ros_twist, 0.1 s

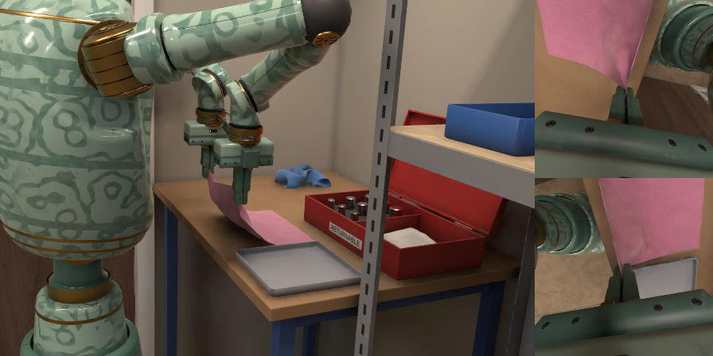R 306 -127 113, 0 8 -100, 100 -1 0, 2. L 309 92 113, 0 9 -100, -100 1 0, 2. Base. Camera -117 -1179 449, 40 88 -25, 91 -40 5

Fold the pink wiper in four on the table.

right_twist: {linear: {x: 0.000, y: 0.000, z: 0.000}, angular: {x: 0.00, y: 0.00, z: 0.00}}
right_gripper: {position: 0.003}
left_twist: {linear: {x: 0.000, y: 0.000, z: 0.000}, angular: {x: 0.00, y: 0.00, z: 0.00}}
left_gripper: {position: 0.000}
cmd_vel: {linear: {x: 0.000, y: 0.000}, angular: {z: 0.00}}
